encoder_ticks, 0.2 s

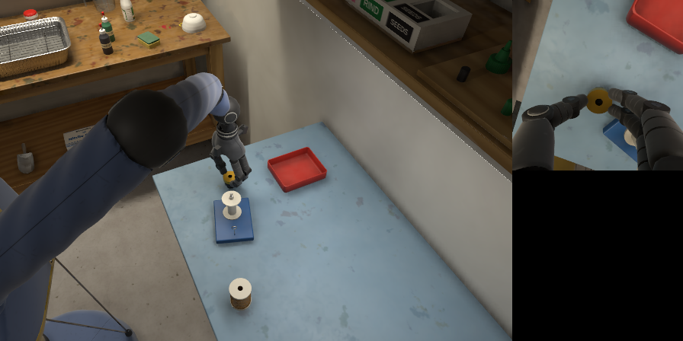R joints 126 -9 -123 91 -49 34 -115, 704 258 51, 0 1 -100, 61 -80 0, 33, tips 0 -28 176, 15 27 178, -15 29 178. Torso joints 556. Base. Camera 612 -594 1017, 14 66 -74, 98 -20 1
3478,1942,648,3086,1485,2432,744,33,0,-28,176,15,27,178,-15,29,178,556,0,0,2048

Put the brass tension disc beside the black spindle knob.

3476,1942,647,3088,1486,2427,745,18,0,-4,167,15,8,172,-15,7,171,556,0,0,2048
